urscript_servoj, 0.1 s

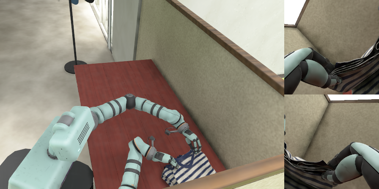R joints 97 -3 -61 74 31 -137 154, 605 158 941, 79 3 -62, 56 -46 69, 2, tips 12 27 105, 16 41 105, 4 42 106. L joints 65 76 -35 86 140 -29 -41, 697 266 942, 50 -48 -72, -55 47 -69, 2, tips 13 -28 106, 19 -42 106, 3 -43 106. Torso joints 106. Base. Camera 460 -436 1818, -8 77 -64, 97 20 11
servoj([1.6975, -0.0499, -1.0695, 1.2982, 0.5495, -2.3834, 2.6858]) # right
rq_move(250) # right
set_thumb([0.012, 0.027, 0.105]) # right
set_index([0.016, 0.041, 0.105]) # right
set_middle([0.004, 0.042, 0.106]) # right
servoj([1.1269, 1.3191, -0.6190, 1.5086, 2.4414, -0.5086, -0.7154]) # left
rq_move(250) # left
set_thumb([0.013, -0.028, 0.106]) # left
set_index([0.019, -0.042, 0.106]) # left
set_middle([0.003, -0.043, 0.106]) # left
set_torso([0.106])
set_base([0.000, 0.000, 0.0000])

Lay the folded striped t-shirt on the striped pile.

servoj([1.6951, -0.0618, -1.1181, 1.2892, 0.5637, -2.4093, 2.7354]) # right
rq_move(255) # right
set_thumb([0.014, 0.044, 0.100]) # right
set_index([0.016, 0.032, 0.101]) # right
set_middle([0.004, 0.036, 0.103]) # right
servoj([1.0333, 1.3050, -0.5410, 1.5283, 2.4778, -0.4989, -0.7884]) # left
rq_move(255) # left
set_thumb([0.014, -0.045, 0.101]) # left
set_index([0.016, -0.034, 0.103]) # left
set_middle([0.003, -0.038, 0.104]) # left
